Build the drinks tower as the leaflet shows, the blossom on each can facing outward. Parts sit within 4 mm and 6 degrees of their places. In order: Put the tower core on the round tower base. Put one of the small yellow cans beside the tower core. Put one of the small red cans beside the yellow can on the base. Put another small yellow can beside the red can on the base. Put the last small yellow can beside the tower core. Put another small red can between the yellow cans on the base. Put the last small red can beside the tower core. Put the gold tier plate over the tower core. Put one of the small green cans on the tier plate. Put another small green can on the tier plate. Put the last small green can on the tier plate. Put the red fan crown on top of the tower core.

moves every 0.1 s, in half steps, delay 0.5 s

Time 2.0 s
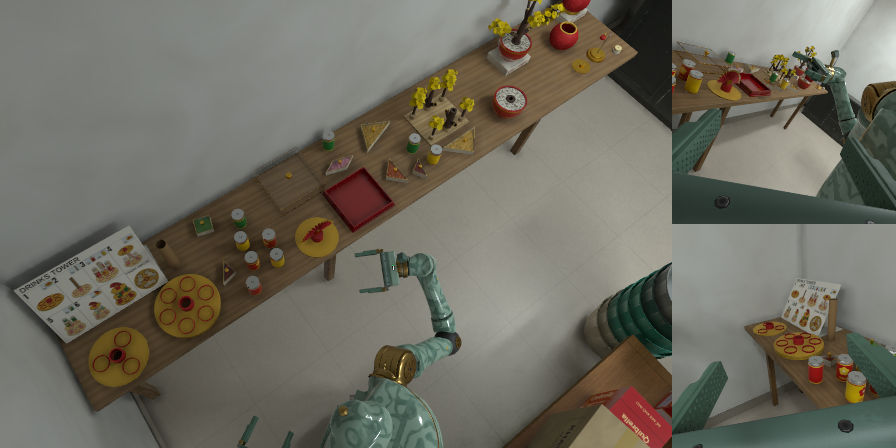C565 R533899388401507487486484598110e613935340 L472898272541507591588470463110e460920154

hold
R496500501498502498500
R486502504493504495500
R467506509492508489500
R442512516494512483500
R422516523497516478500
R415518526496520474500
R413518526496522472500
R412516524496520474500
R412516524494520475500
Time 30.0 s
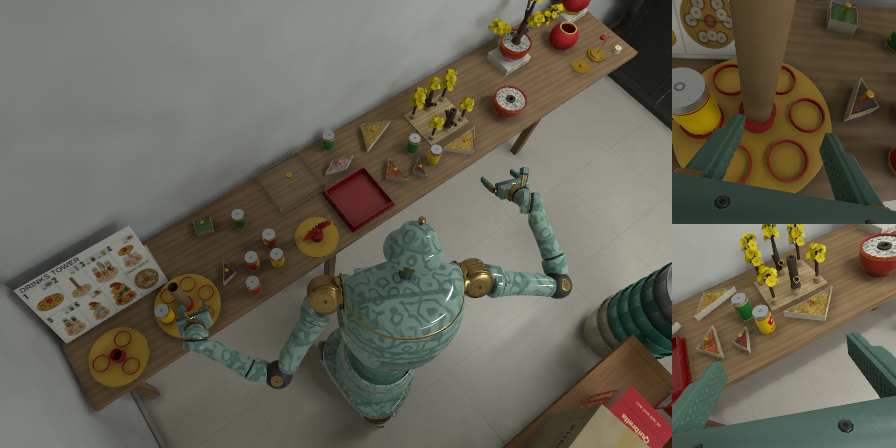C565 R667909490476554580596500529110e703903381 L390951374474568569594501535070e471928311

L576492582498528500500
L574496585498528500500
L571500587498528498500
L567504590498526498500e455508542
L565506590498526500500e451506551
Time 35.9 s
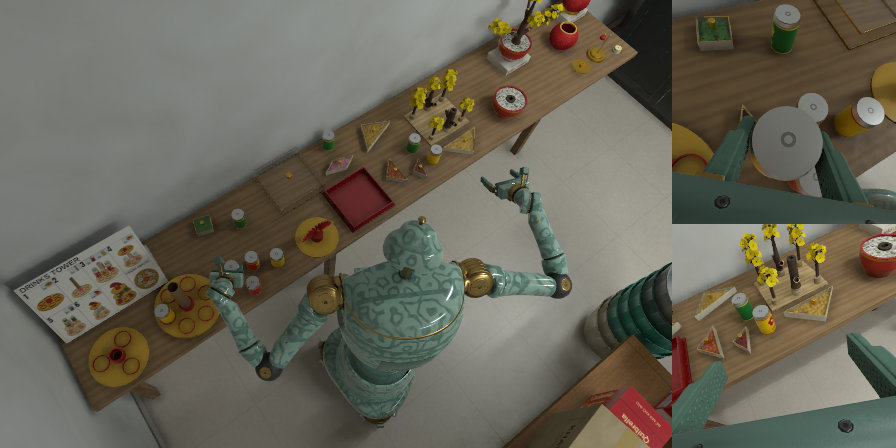C565 R667909490475554580596500529110e703903381 L423940406501573568600500498053e464928316

L408524434498464500500e489506512
L405524442500464500500e481510521
L409532452500468502500e475508524
L420540459498476502500e475508526
L448544471498486500500
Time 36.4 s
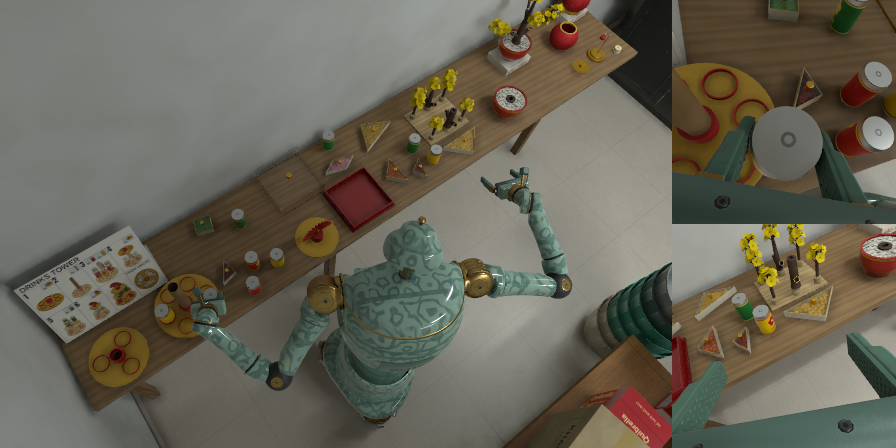C565 R667909490475554580596500529110e703903381 L405945382488573567598500518053e471927309

L473542483
L489526493
L497508496
hold
hold
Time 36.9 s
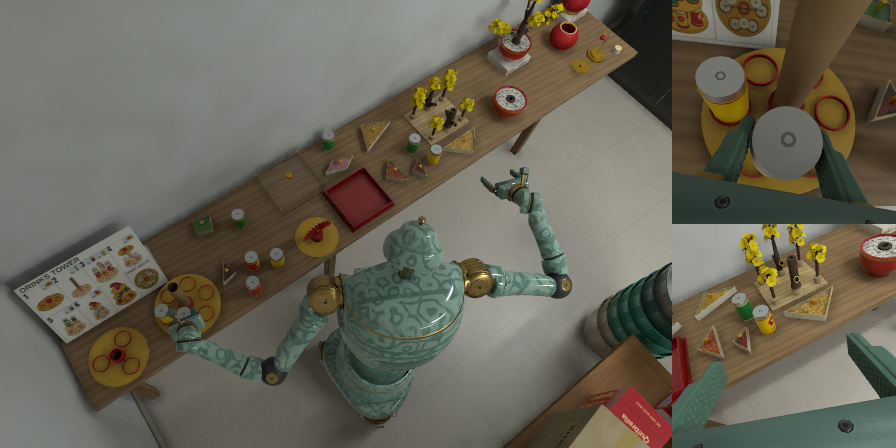C565 R667909490475554580596500529110e703903381 L381954368469573561589500545053e466928314

L502506502500500500505
L505514503
L504516501
L502514500
L500514500
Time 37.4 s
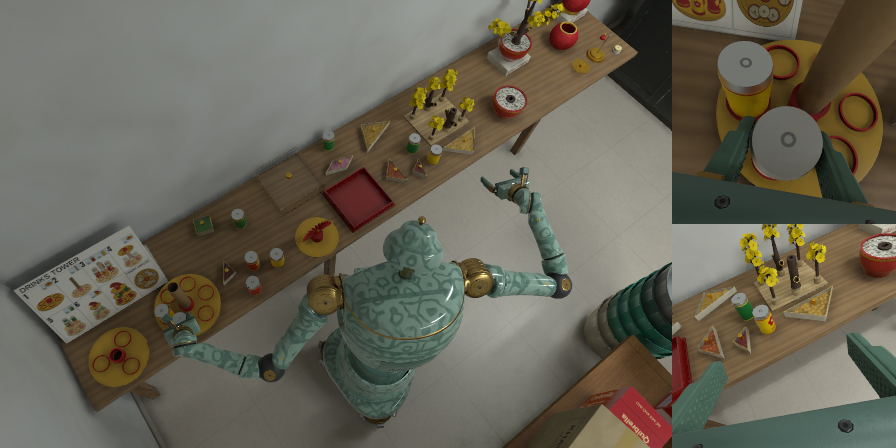C565 R667909490475554580596500529110e703903381 L378960365468573560588500547053e465929316

L500512500
hold
hold
hold
hold
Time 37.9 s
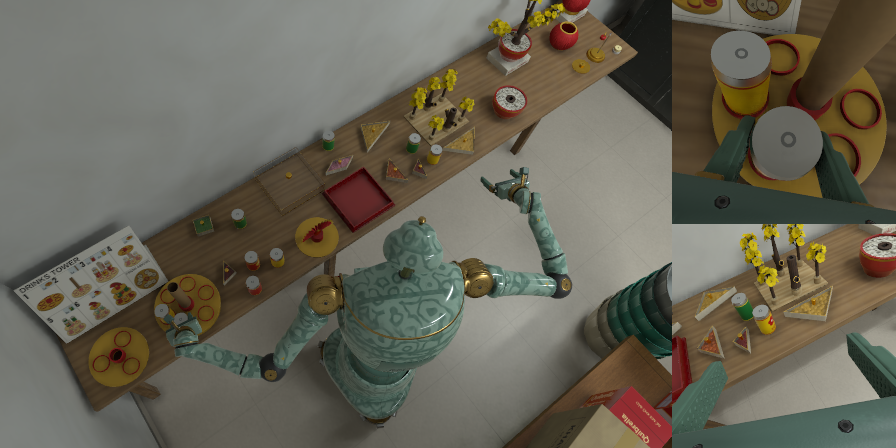C565 R667909490475554580596500529110e703903381 L378963366468573560588500547053e466931317

hold
hold
L500500498500500500517
hold
hold
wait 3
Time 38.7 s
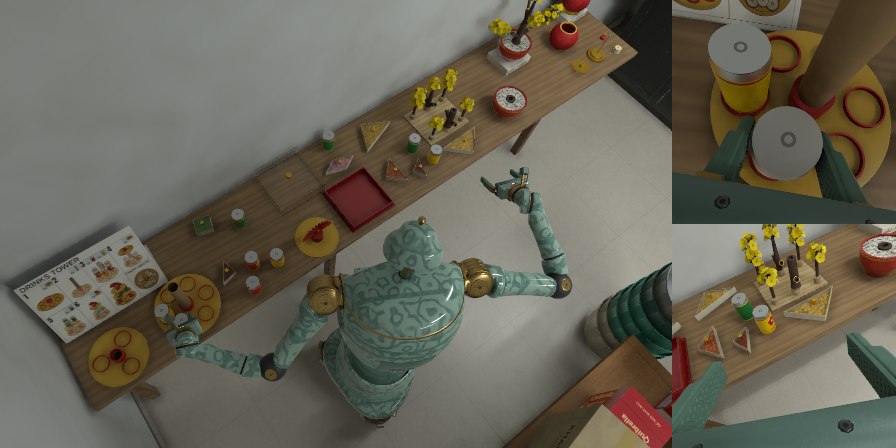C565 R667909490476554580596500529110e703903381 L378965366468573560588500547053e466931317

hold
hold
L500500500
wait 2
L504480497
L505462491
L506458487502500502500
L510466483505500503500
L518470467511500507500
L524474454517500508500e542516484
L531474445522500511500e548520485
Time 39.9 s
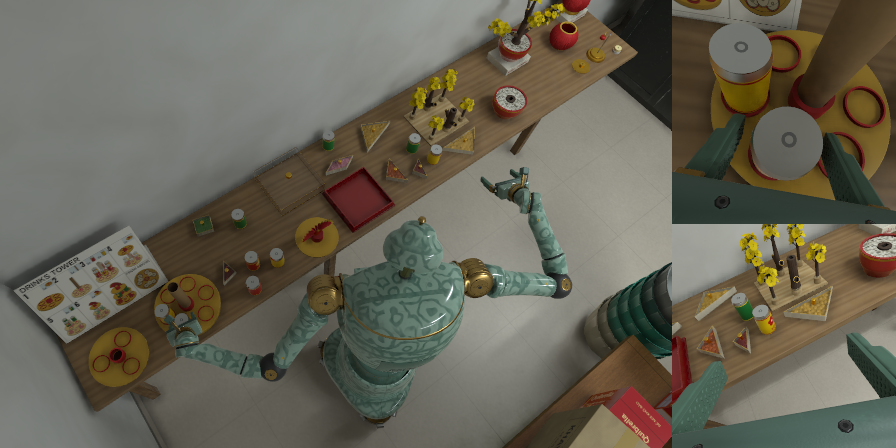C565 R667909490476554580596500529110e703903381 L378965366468573560588500547070e466931317

L531472443522500511500e548516485
L527474450517500510500
L519482465513502508500
L509490481
hold
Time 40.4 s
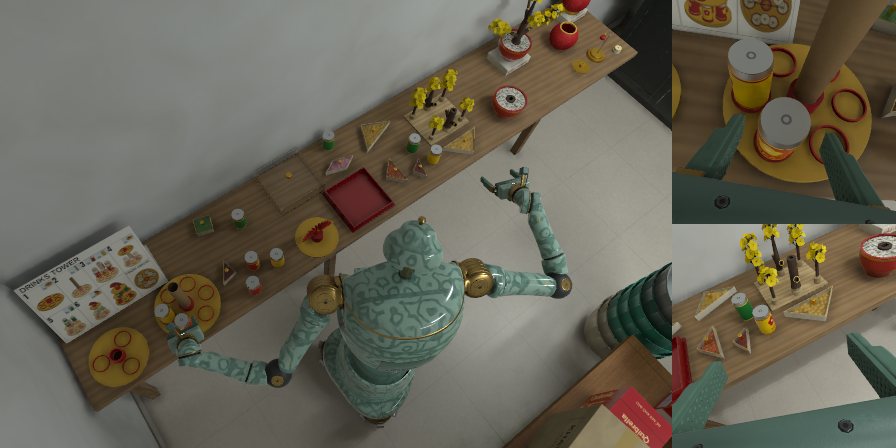C565 R667909490476554580596500529110e703903381 L381955360465569564588500547070e472930312

L500500500
hold
hold
hold
B501498501
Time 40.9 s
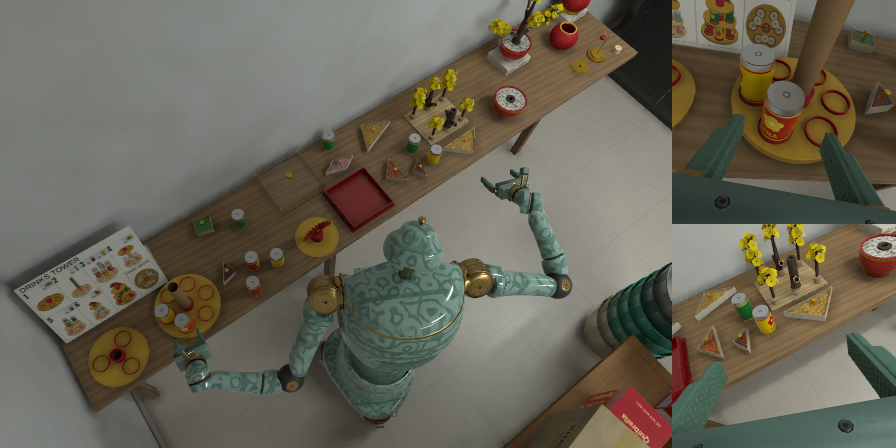C565 R667909490475554580596500529110e703903381 L388948347460554574588501547070e481932309

B502492505
B504484510
B506476516
B509468521
B511460527
B513455531
B514450535
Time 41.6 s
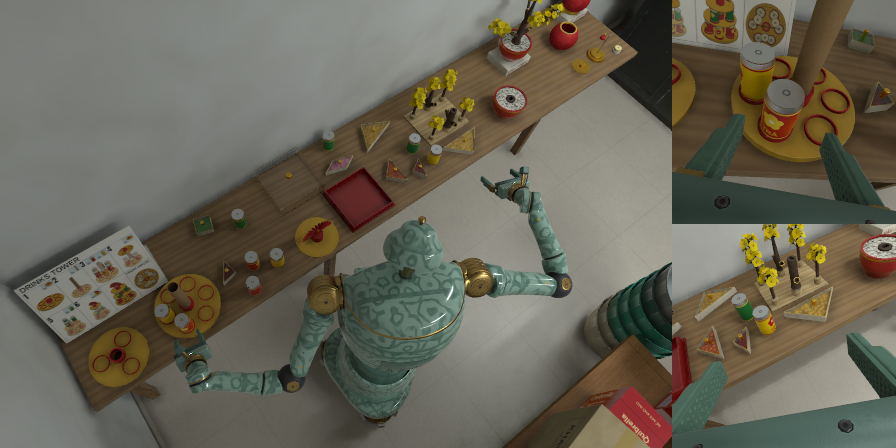C565 R667909491475554580595500530110e704903383 L389949346460555574588500547070e482932309

B516445537
B517441540
B518438542
B519436544
B519436543
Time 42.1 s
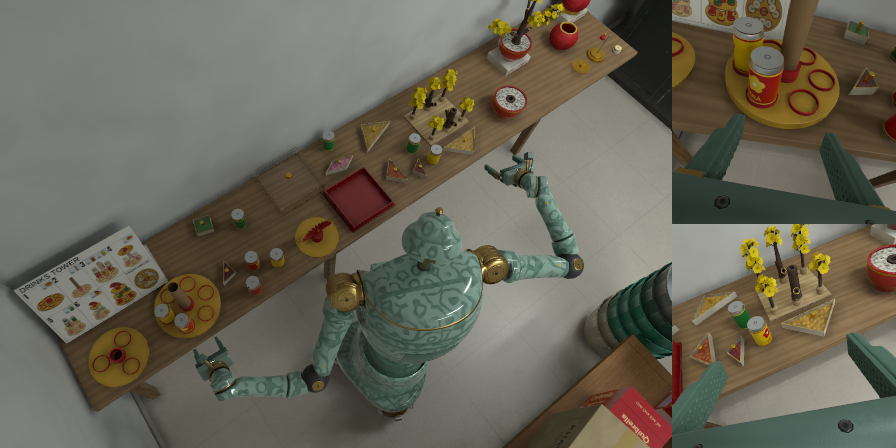C565 R673909507468554578592500538110e718903402 L408949339454555570584501555070e504932309

B519438542
B518440541
B517442540
B515446537
B514451533
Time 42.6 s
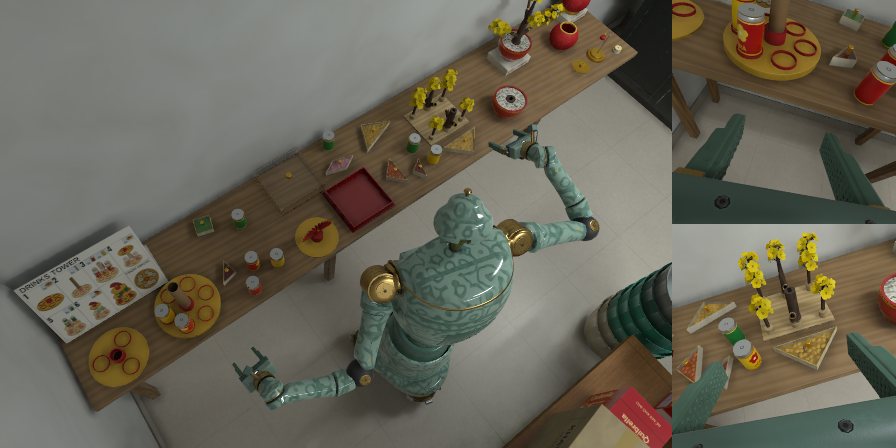C565 R678909535457554572586500552110e739903439 L443948329444554562574501567070e542932314

B512457529
B510464525
L498502498502500500500 B508471520
B506478514
B503487509
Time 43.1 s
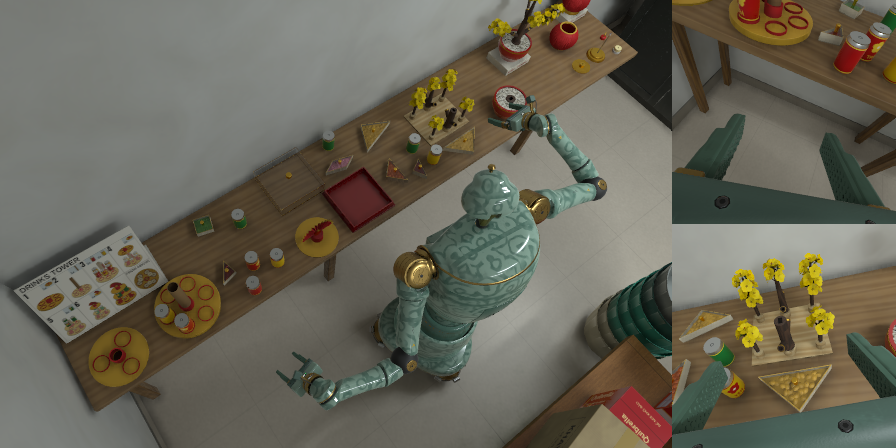C565 R679909565446554564577500564110e755903478 L478948324435554553563501577070e578932325

B501495504
hold
hold
hold
hold
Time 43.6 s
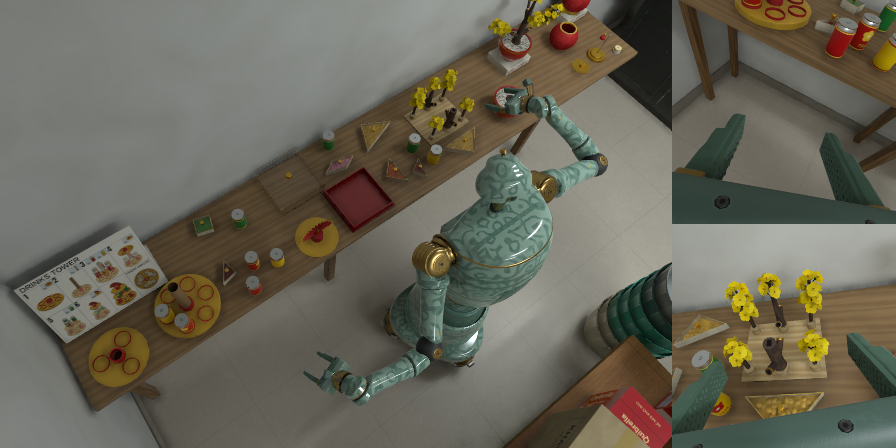C565 R678909581441554559571500571110e760903501 L498948325431554547556500583070e598932334

hold
R497502496500498500460 L501500504
R492518487500492500500 L500500526500502500500
R485538476500484500500 L501500554500506500500
R471558466500474500500 L505496582500514500500
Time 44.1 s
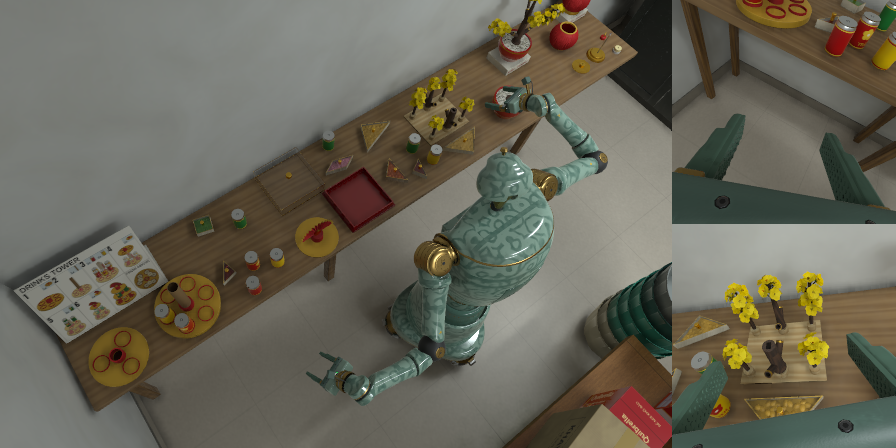C565 R678909582441554559570500571110e761903503 L500949324430554547556500583070e599932334

R458572459500468500500 L508490602500520500500
R450574462500466502500 L511486611500524500500e504516514
R442570464500462502500 L516486615502528500500e500516514
R439564466500462500500 L518486617502528500500
R441556468500464500500 L518486613500528500500
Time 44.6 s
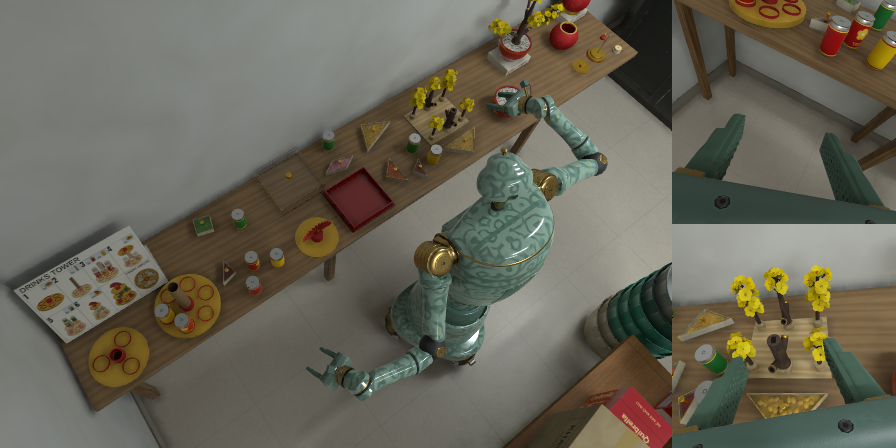C565 R676913579437554555566500575070e761905502 L500949330431554548557500582070e601934336

R445550469500466500500 L519488606500526500500
R452542474500468500500 L520490598502524500500
R459538477500468498500e471496540 L521492596502524500500
R462538477500468498500e467540527 L526494599500524500500e484514512
R462536475500466498500 L529496607500524500500
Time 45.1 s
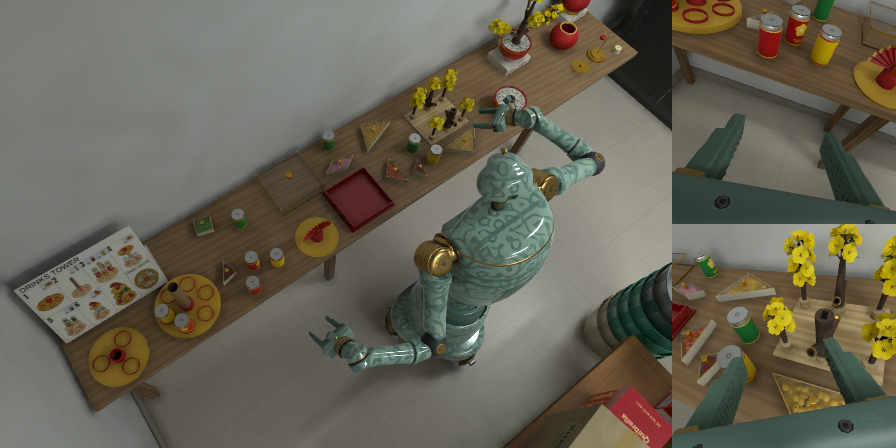C565 R664930570423554535541500591070e760905504 L503946356442554561572500569070e602938339

R466532474500464498500 L531496611500524500500
R470526476501462496500 L533496610500524500500
R475522477501464496500 L537498608502524500500
R473520483500464498500 L537500610502524500500e467518523
R466518491500466498500 L539500610500524500500e459518526
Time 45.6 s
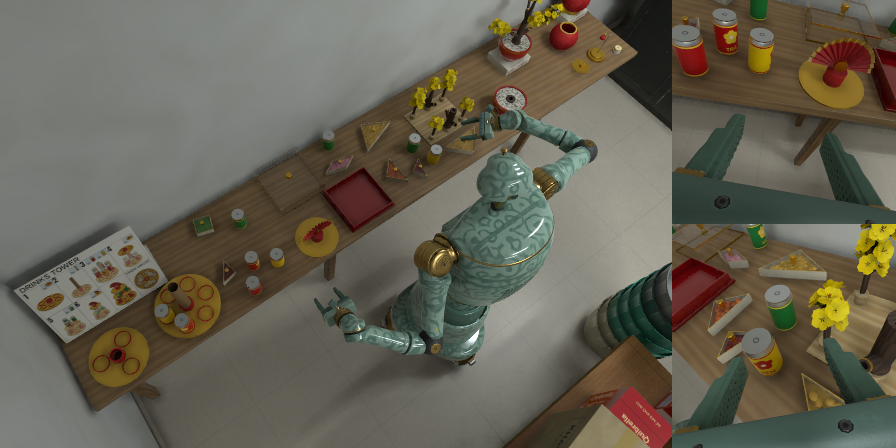C565 R649944562417555507509500600070e753904515 L509943387458554573587500550070e599940341

R461518495500472498500 L541500607500522500500e457514524
R463518497500480498500 L541500607500522500500e451516529
R473514498500490500500 L543498605500522500500e446516534
R486508498502496500500 L545496605500522500500e443514538
L547496605500520500500e442514546
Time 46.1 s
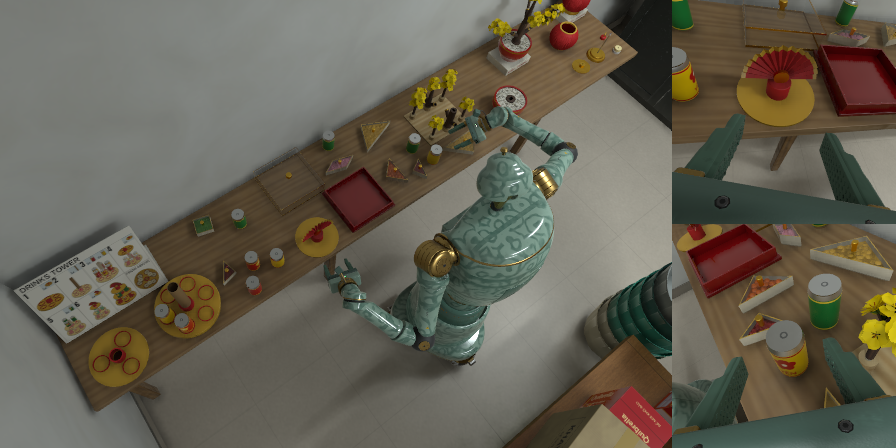C565 R641951556420557479475500597070e740917521 L519943417475554580596500530070e592944346

L549496604500520500500e441514555
L549494604500520500500e440512561
L548494602500520498500e441510569
L550494600500520498500e448510578
L552492600500520500500e455510585
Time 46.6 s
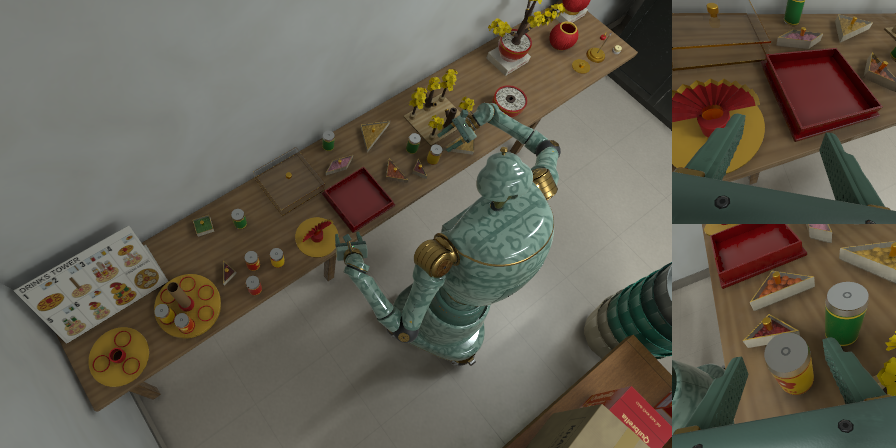C565 R633956555425557466459500591070e729922526 L531943446492555583600500510070e579948354

L556492597500518500500
L557490591500518500500
L555490575502516500500
L548492554502512500500
L535494534500508500500
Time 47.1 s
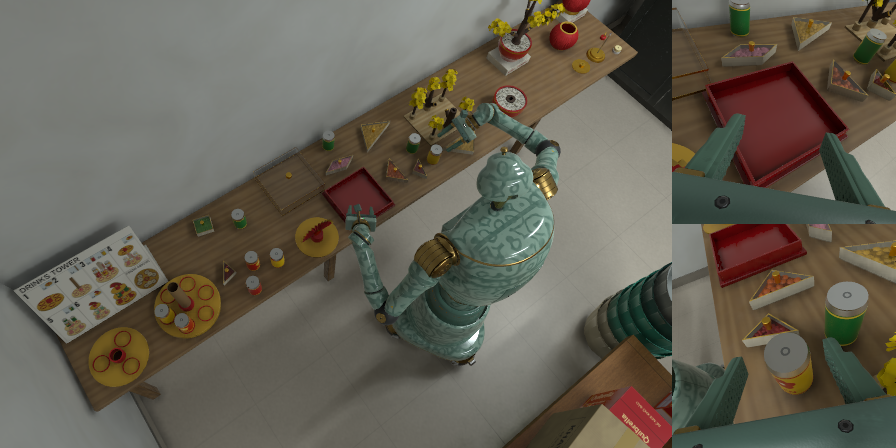C565 R633956555425558467459500591070e729922526 L543942471506555584600500493070e564951372

L516496514
R500498500
hold
hold
hold
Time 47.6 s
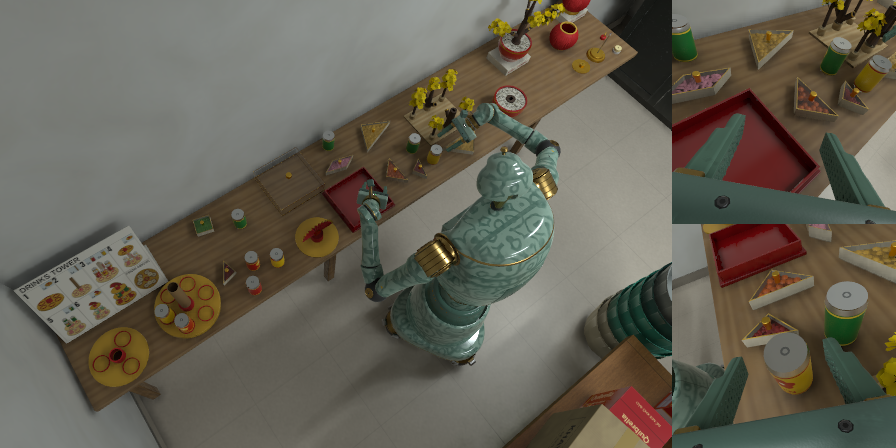C565 R633956555425558467459500591070e729922526 L559939495520554582597500476070e557952392

hold
L500500498
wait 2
R485520492
R470542484500502500500
R465554481
R472556484
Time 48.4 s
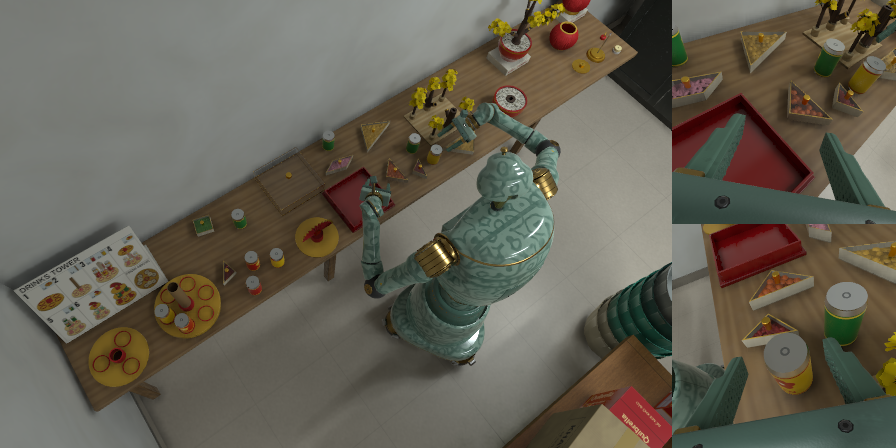C565 R633955555425558467459500591070e729922526 L561939497521555581597500475070e556952394

R481548491
R489534495
R495518497
hold
hold
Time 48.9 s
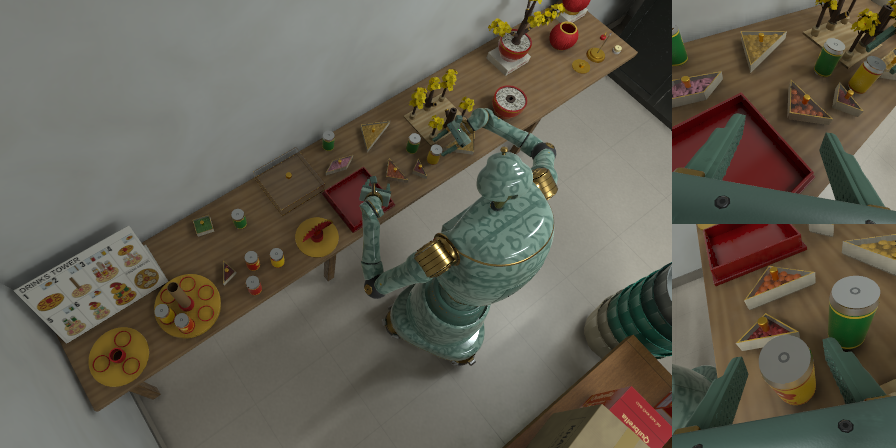C565 R629961553425557467460500592070e725926525 L561939497521555581597500475070e556952394

R502498500500500500478
hold
R500498500
hold
hold
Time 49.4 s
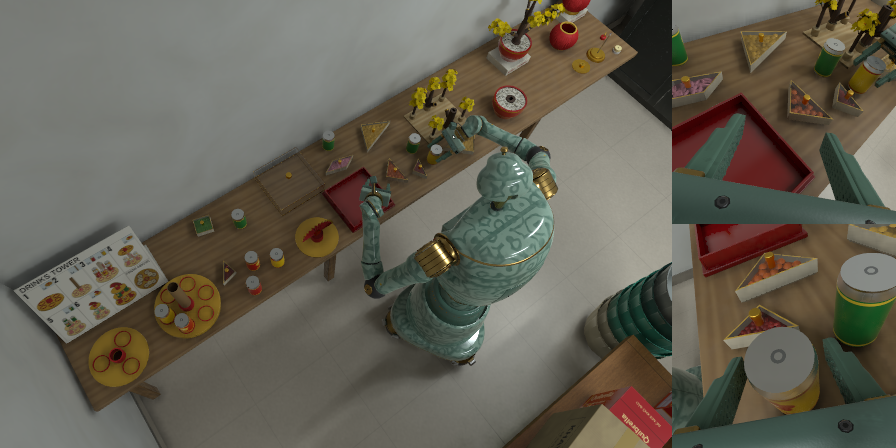C565 R625971551425557467460500592070e722930524 L561939497521555581597500475070e556952394

R500498500500502500496
hold
hold
hold
hold
hold
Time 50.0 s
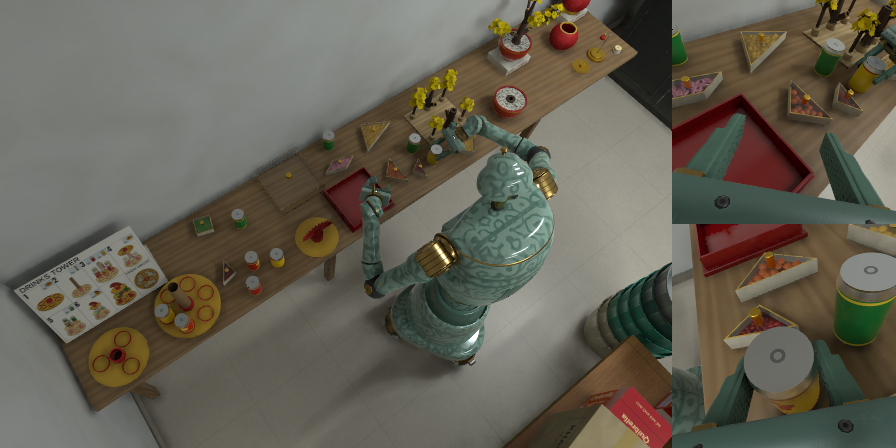C565 R625971551425558467460500592052e722930524 L561939497521555581597500475070e556952394

R502496500
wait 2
R500498498
hold
R500486498500500500492
R500464498
R500438498
R498416498500502502500
R493410493500508502500
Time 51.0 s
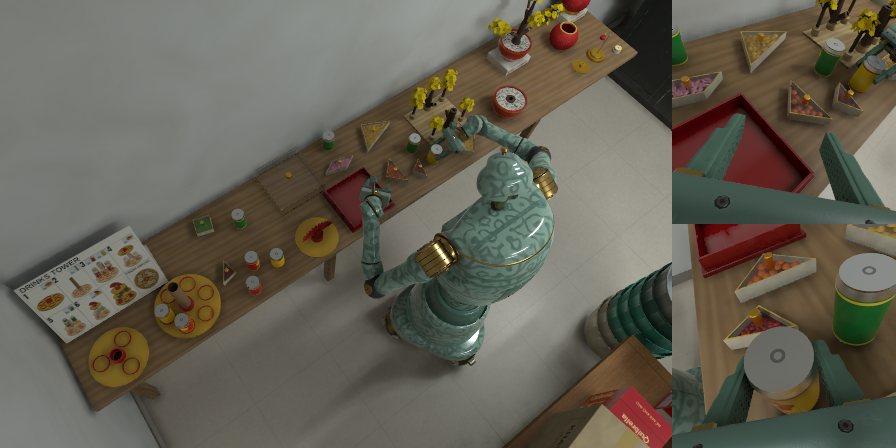C565 R625971551425558468461500592052e722930524 L561939497521555581597500475070e556952394

R486418486498514500500
R479430483498520500500e512492500
R473442478500526500500
R470450472500532500500
R468452470500534502500 L500498498
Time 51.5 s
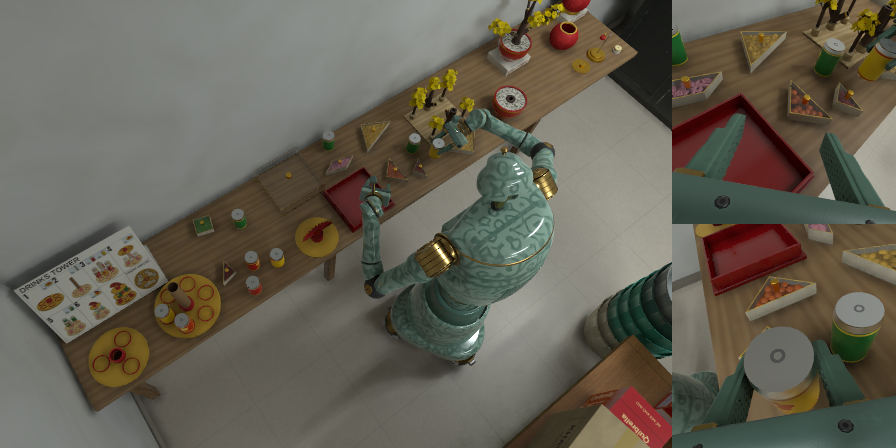C565 R624956551424557469462500593052e725925526 L561939497521554581597500475070e556952394

R468454470498534502500
R470458472498532500500
R475462477498526500500
R481470482500520502500
R490482487500514502500
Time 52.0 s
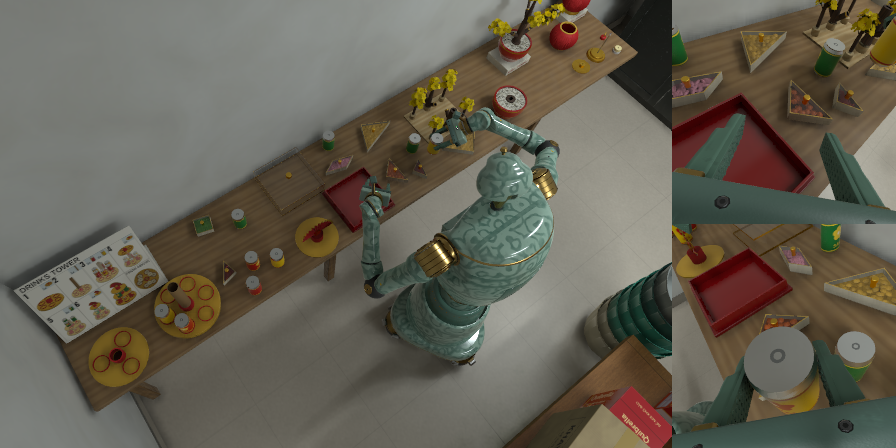C565 R619941546420558485482500598052e728922526 L561939497521555581597500475070e556952394

R497490494
hold
hold
hold
hold
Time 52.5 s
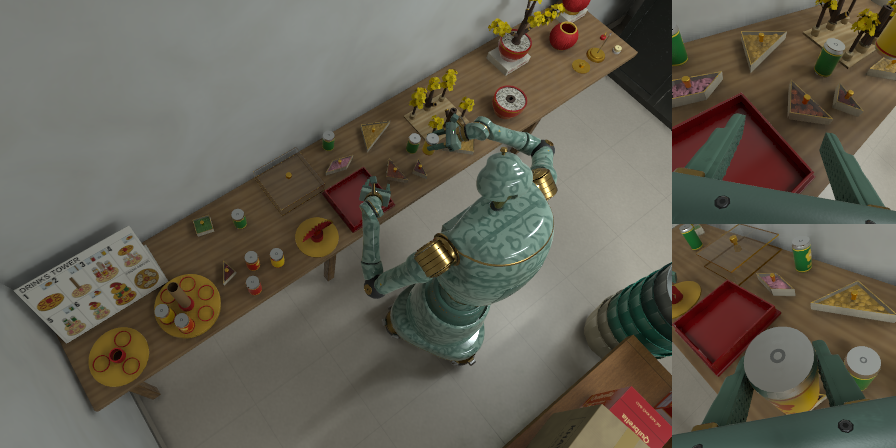C565 R611931539418557508509500600052e724923528 L561939497521555581597500475070e556952394

hold
R500500498
hold
R500500498
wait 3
B500502500
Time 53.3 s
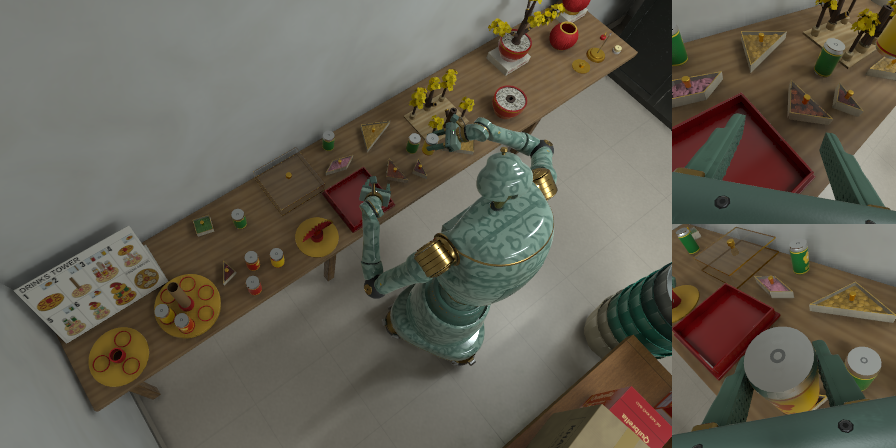C565 R611930539418557509511500599052e723924528 L561939497521555581597500475070e556952394

B500506501
B501511502
B501516502
B501520503
B501524503
B501529504
B501533505
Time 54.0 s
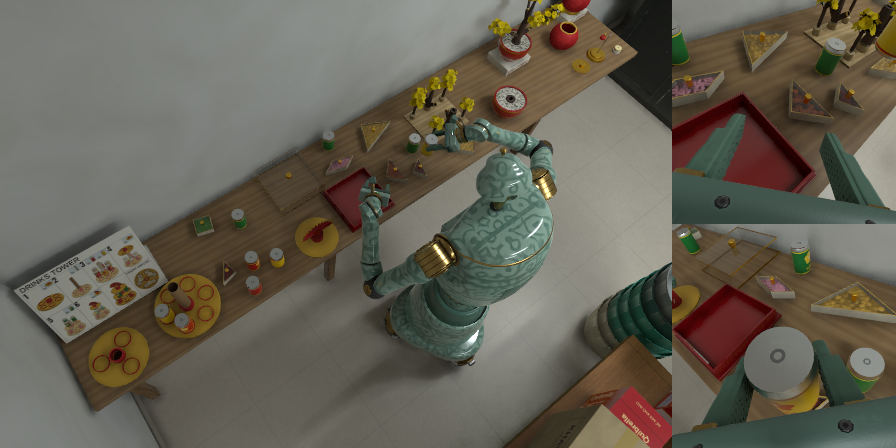C565 R609931538418557509511500599052e722924527 L560939496521555581597500475070e555952394

B501537505
B501540505
B502544506
B502547507
B502550508
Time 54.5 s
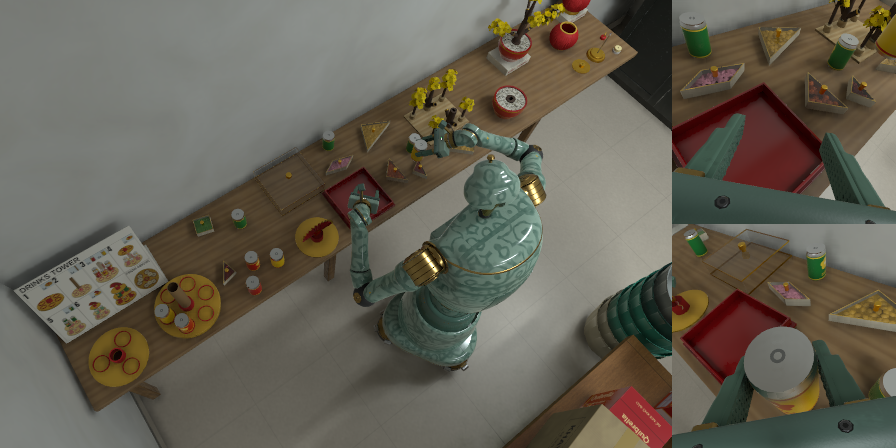C565 R597931531418557508509500600052e711924521 L548939487520555581597500476070e546952386

B502554508
B502557508
B502560508
B502562509
B502563509
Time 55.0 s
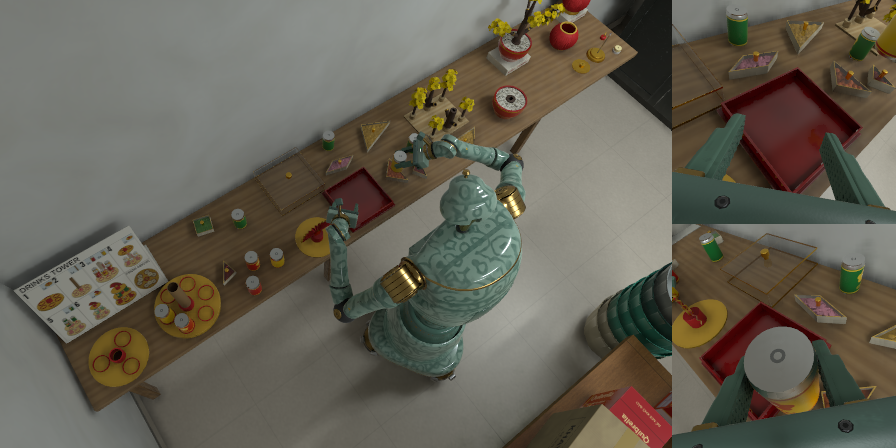C565 R577931518418557506508500600052e690924510 L529939474518555582598500478070e528952371

B502565509
B502566509
B502568510
B502569510
B503569510
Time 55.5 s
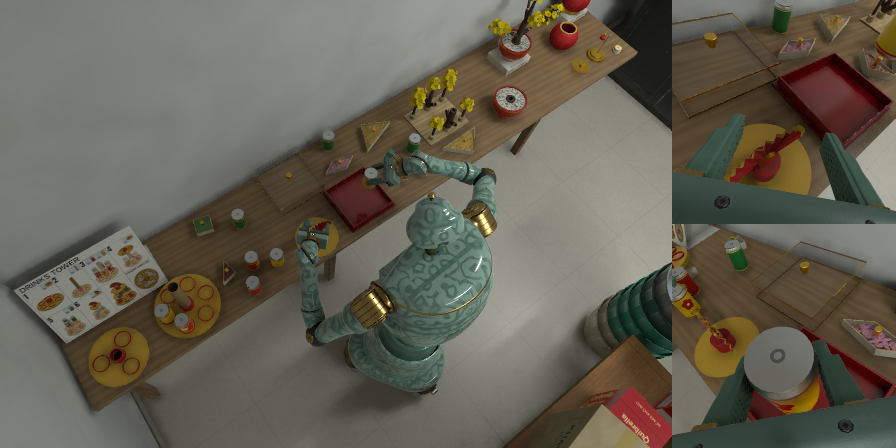C565 R545931496418557503504500600052e661924494 L498939450515555582598500482070e503952350

B503569510
B502570510
B502570510
B502569510
B502567509
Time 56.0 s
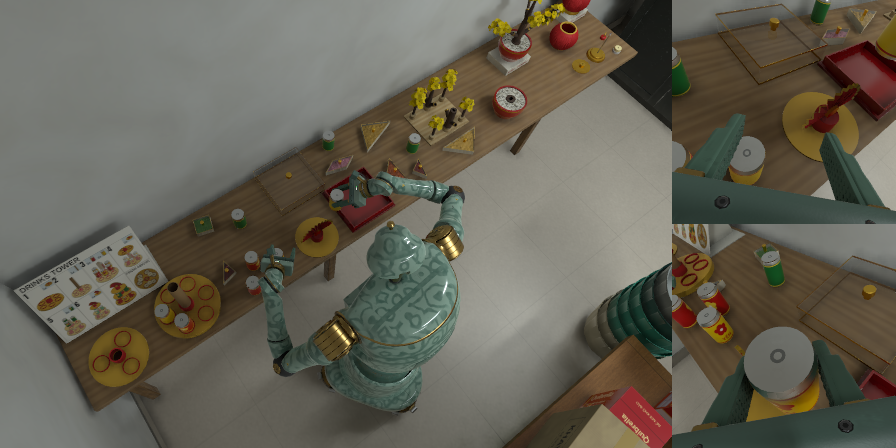C565 R515931473418557501501500600052e628924474 L470939426513555583599500485070e476952324

B502566509
B503565509
B503562509
B502561509
B502559508
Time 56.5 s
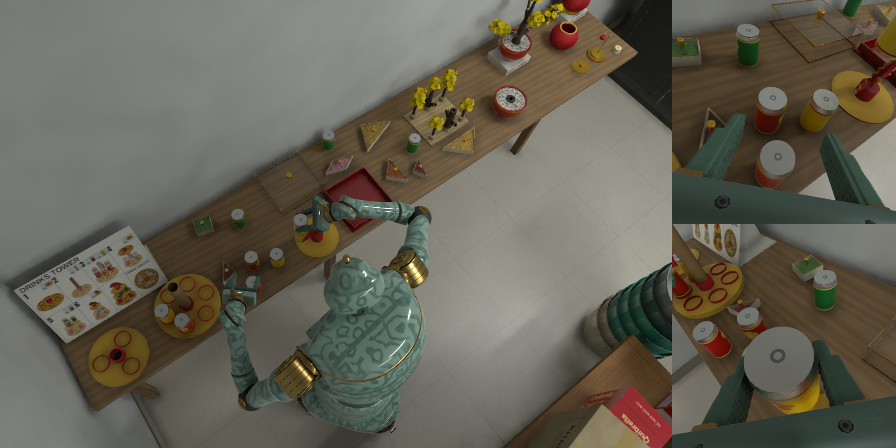C565 R482931447418557498497500600052e595924451 L438939398510554583599500489070e448952296

B502556508
B502552508
B501549507
B501547506
B502543506
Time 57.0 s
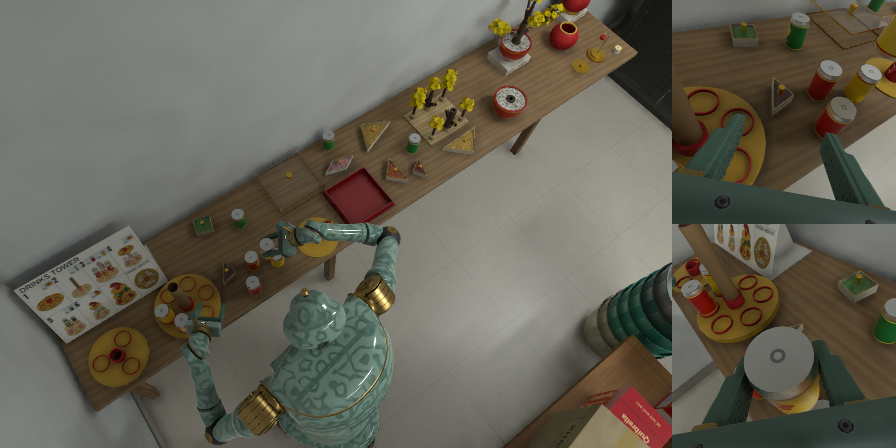C565 R452931422418557495494500600052e565924430 L410939372507555584600500492070e423952270

B502539506
B501536505
B501531504
B501527504
B501523503
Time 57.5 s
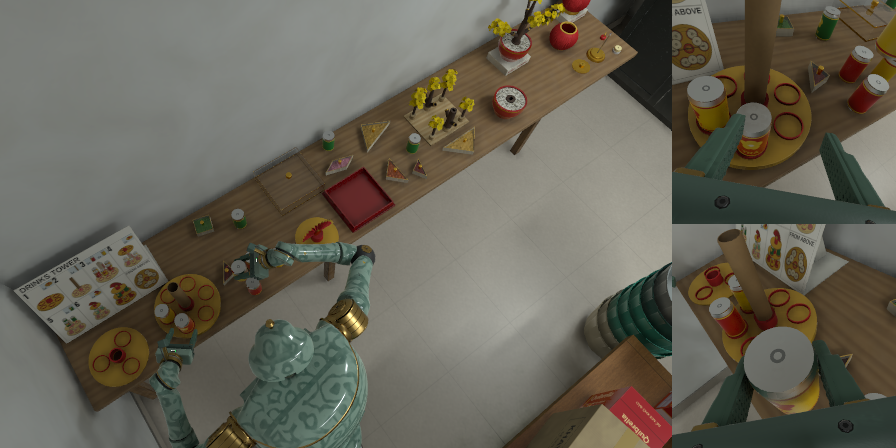C565 R427930398418557492491500600052e541924412 L387939347504554584600500495070e404952248

B501519503
B501514502
B500509501
B500505501
hold
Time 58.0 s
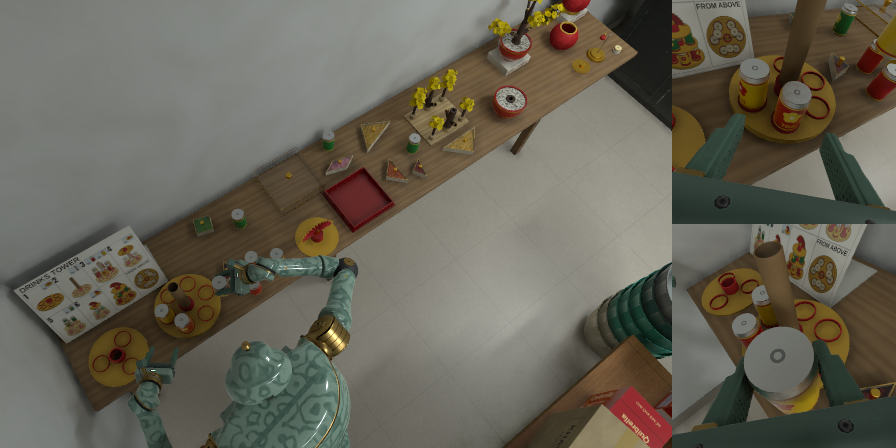C565 R413930386418557491489500599052e526924399 L374939334503554584600500497070e392952233

hold
hold
hold
hold
R489520495
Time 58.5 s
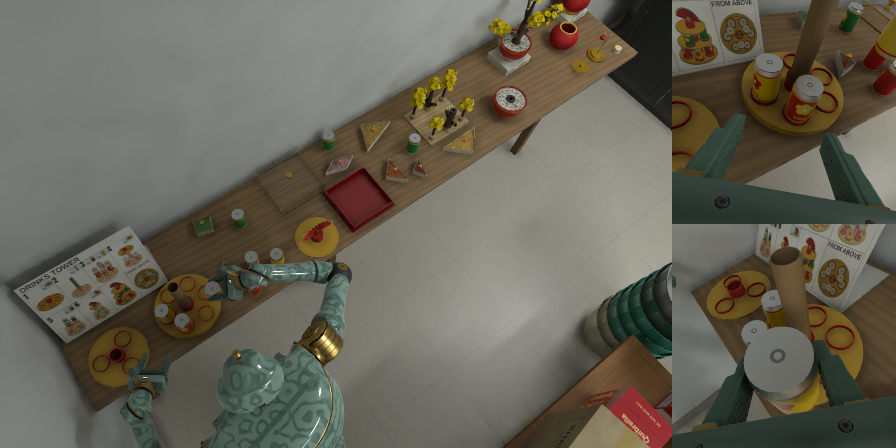C565 R408931381418557490488500599052e520924395 L369939328502554584600500497070e387952227

R476544489
R464566485500498500500
R457578484
R455586482500498500500
R459582481
R468564484500498500500
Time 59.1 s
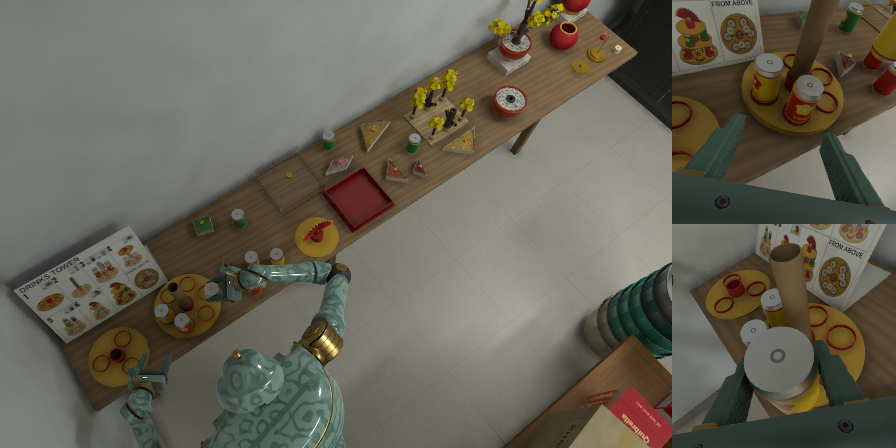C565 R406934380418557490488500599052e519925394 L369939328502555584600500497070e387952227

R476546489
R489524493
hold
hold
hold
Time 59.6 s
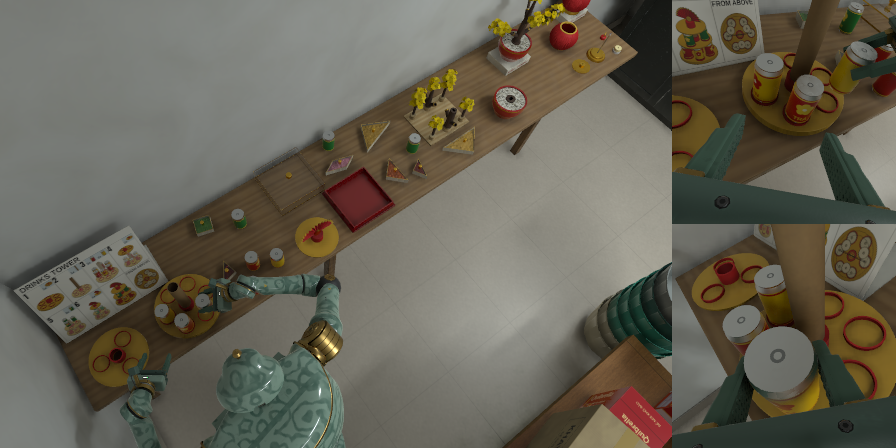C565 R395955376419557489486500599052e511936387 L369939328502555584600500497070e387952227

R500498500
hold
R502498498500500500505
R501498492500498500500
R501504492
R501514496
R502520498
R502518500
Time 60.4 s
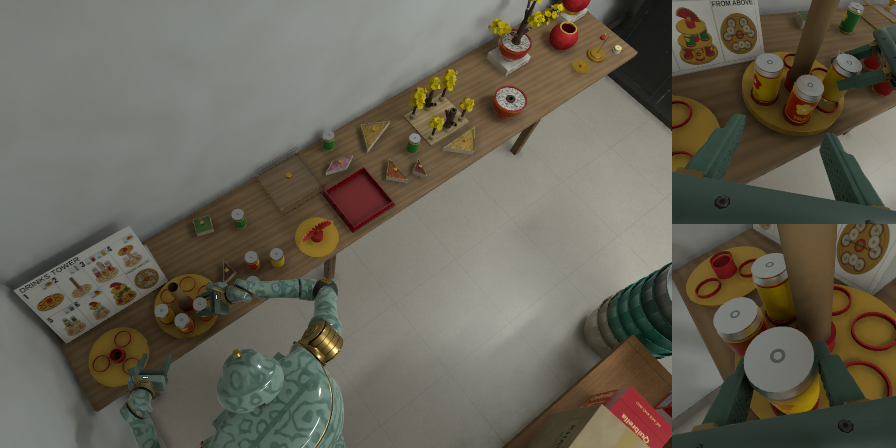C565 R392959375419557488486500599052e508939385 L369939328502555584600500497070e387952227

R502516500
R502512500
R500508500
hold
hold
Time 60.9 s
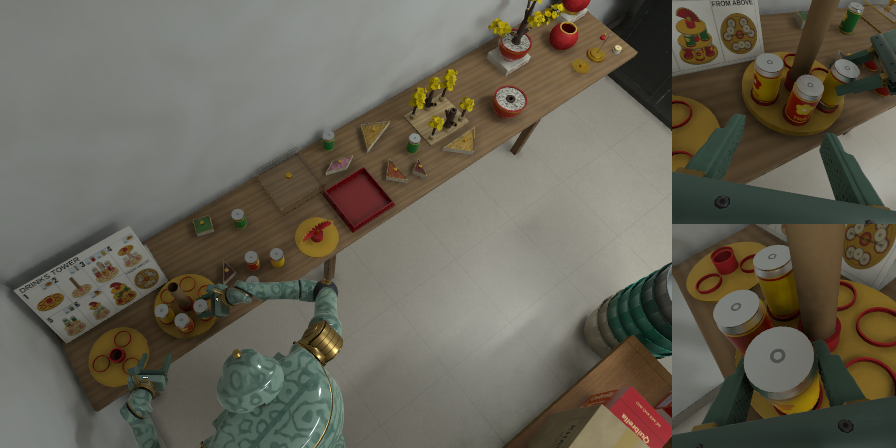C565 R392962373419557487485500599052e509940384 L369939328502555584600500497070e387952227

R502500500500500500518
hold
hold
hold
hold
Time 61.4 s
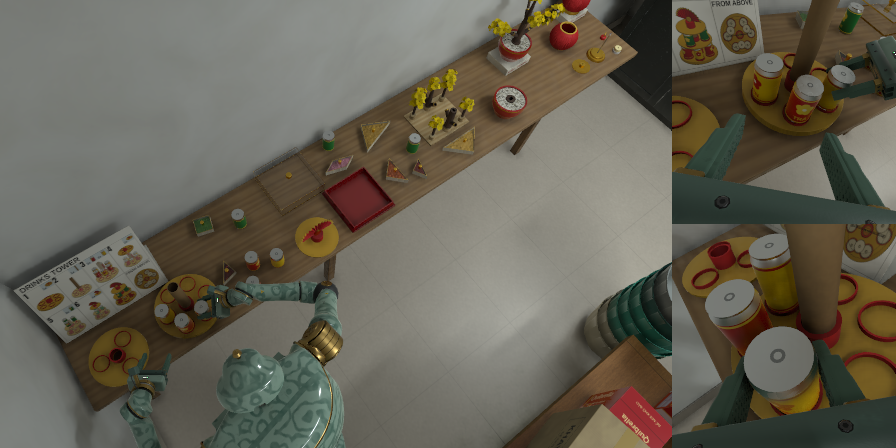C565 R392965373419557488485500599052e509941383 L369939328502554584600500497070e387952227

hold
R506476501 L486498514
R515452504 L468500531
R528452510500504500500 L456500544
R543464520500508500500 L452500547e461478536
R565472535500514500500 L457498542e464478529
R582480549500520500500 L468498531
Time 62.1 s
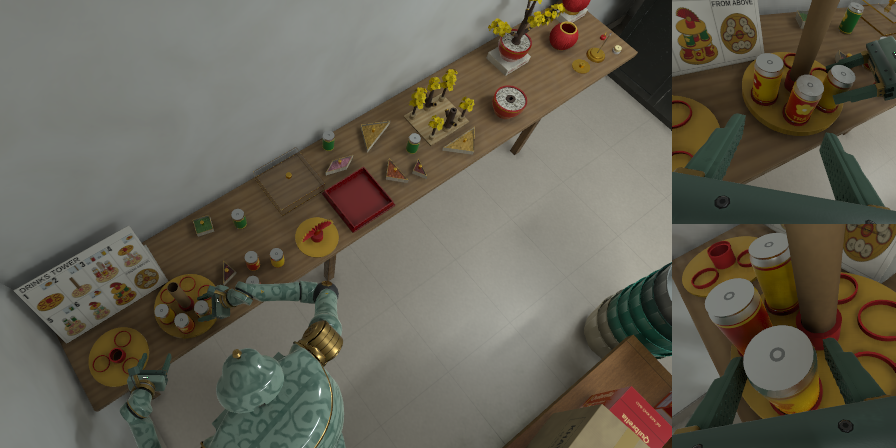C565 R392966373419557488485500599070e509941383 L369939328502555584600500497070e387952227

R591486558500524500500 L484498516
R594488564500526500500 L495498505
R594490566500526500500
R594490568500526500500
R594490570500526500500
